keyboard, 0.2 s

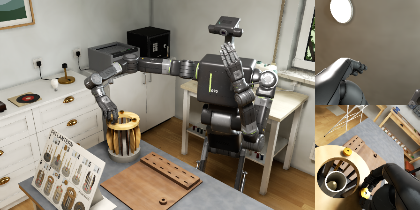R -242 804 1459, 0 100 1, 75 1 -66, 17, tips 14 30 124, 24 63 125, 6 62 125, -10 40 61, -21 39 55. L 327 431 1433, -34 -53 78, 21 76 61, 96, tips 15 12 123, 21 -106 124, 4 -106 125, -13 -107 122, -28 -104 102. Base. Camera 1885, 0 44 90, 100 0 0

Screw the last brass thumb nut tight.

R> e22 x15 thumb 0 2 -1 middle 0 -1 0 ring 0 0 -1 little 0 1 -1 L> w1
